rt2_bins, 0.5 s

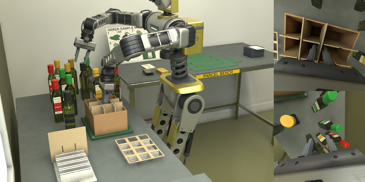R 456 -248 1023, 34 1 -94, 94 3 34, 42. L 405 71 878, 17 1 -99, 2 -100 0, 22. Base. Camera 714 1587 1522, -28 -89 -35, -95 31 -3

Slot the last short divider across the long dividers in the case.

0 128 128 128 128 128 128 157 134 136 167 128 128 128 204 128 128 128
